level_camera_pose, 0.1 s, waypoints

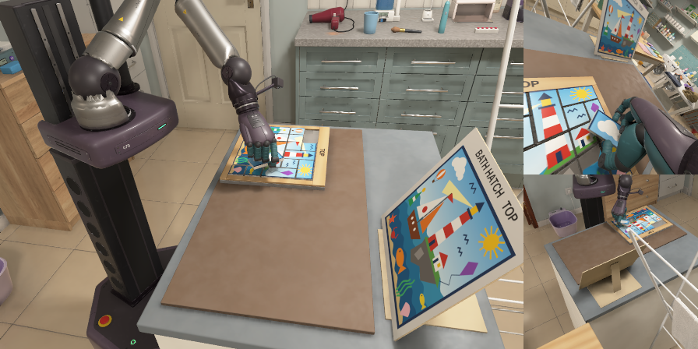R -19 527 788, -1 100 0, 43 0 -90, 22, tips 17 21 107, 17 72 108, 6 44 64, -9 41 58, -21 40 52. Camera 579, -3 58 81, 100 5 0
R495632447499600500543500410022t500500500i500500500m500500500r500500500l500500500

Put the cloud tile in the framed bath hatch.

R509631464500600500573500432008t500510498i501490497m500501498r499501498
